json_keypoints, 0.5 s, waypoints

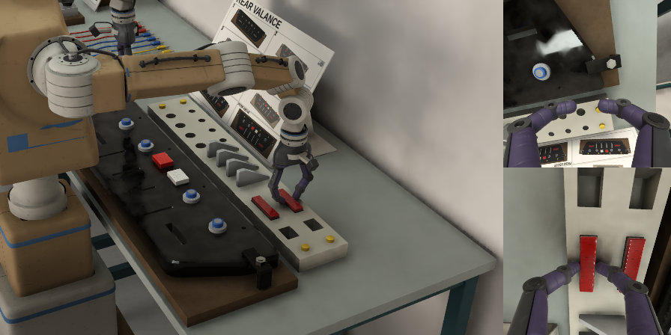R 512 -242 27, 0 0 -100, -100 -1 0, 20, tips 0 -18 146, 0 19 147. L 338 300 140, 0 0 -100, 17 98 0, 26, tips 0 22 130, 0 -21 130. Base. Camera -335 -1500 1031, 43 73 -52, 87 -49 4
{"right": {"points": [512.1, -242.0, 146.6, 532.2, -242.0, 26.7, 492.1, -242.3, 26.6], "thumb": [0.0, -18.1, 145.9], "index": [0.0, 18.5, 146.5]}, "left": {"points": [337.7, 300.8, 260.4, 341.7, 323.0, 140.3, 333.7, 277.7, 140.5], "thumb": [0.0, 21.7, 129.7], "index": [0.0, -20.9, 130.4]}, "base": [0.0, 0.0, 0.000]}

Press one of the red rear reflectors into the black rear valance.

{"right": {"points": [512.5, -242.6, 171.6, 523.2, -242.0, 51.6, 501.1, -242.3, 51.7], "thumb": [0.0, -5.5, 140.8], "index": [0.0, -1.4, 138.6]}, "left": {"points": [337.6, 300.7, 260.2, 341.5, 322.9, 140.1, 333.5, 277.6, 140.2], "thumb": [0.0, 21.9, 129.7], "index": [0.0, -21.2, 130.5]}, "base": [0.0, 0.8, 0.001]}
